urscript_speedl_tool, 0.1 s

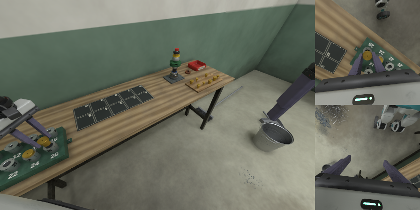R 361 221 180, 0 100 0, -98 0 21, 128. L -469 430 240, 0 100 0, -22 0 -97, 36. Base. Camera 546, 0 70 72, 100 0 0

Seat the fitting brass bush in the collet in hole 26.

speedl(in_tool([0.000, 0.000, 0.000, 0.00, 0.00, 0.00]), a=5) # right
rq_move(0) # right
speedl(in_tool([-0.003, -0.007, 0.033, 0.00, 0.00, 0.00]), a=5) # left
rq_move(255) # left
set_base([0.000, 0.000, 0.00])
